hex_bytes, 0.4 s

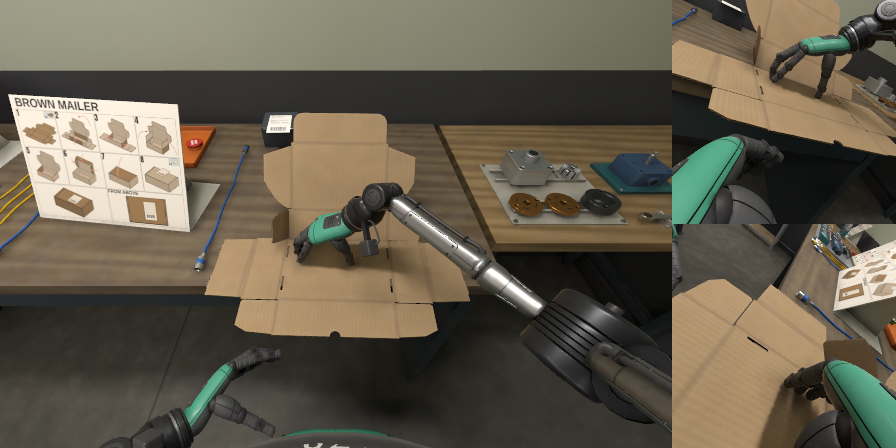R -26 536 382, -3 100 1, -99 -3 11, 96, tips 15 -12 123, 21 104 125, 4 106 125, -13 107 122, -28 104 102. L -115 571 126, 88 48 5, 6 0 -100, 96, tips 15 12 123, 21 -106 124, 4 -106 126, -13 -107 122, -28 -104 102. Base. Head 0 46. Camera 552, 0 74 68, 100 0 0

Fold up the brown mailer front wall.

80080080080080080000080C82580980080080080080080080080080080080080093D685930800800800000800800800800800800800800800800800800800800800800800800800800
